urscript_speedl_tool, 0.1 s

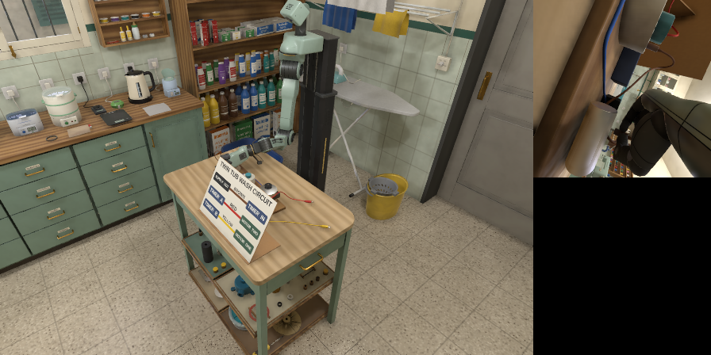R -262 1001 1549, -91 28 32, -35 -4 -94, 0, tips 21 43 129, 25 66 132, 8 54 75, -14 52 67. Base. Camera 1077, -1 58 81, 100 1 0

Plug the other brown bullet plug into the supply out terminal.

speedl(in_tool([0.019, -0.001, 0.004, 0.00, 0.00, 0.00]), a=5)
rq_move(254)
set_thumb([-0.001, 0.012, -0.009])
set_index([0.000, -0.019, -0.009])
set_middle([0.000, 0.000, 0.000])
set_ring([0.000, 0.000, 0.000])
set_base([0.000, 0.000, 0.00])
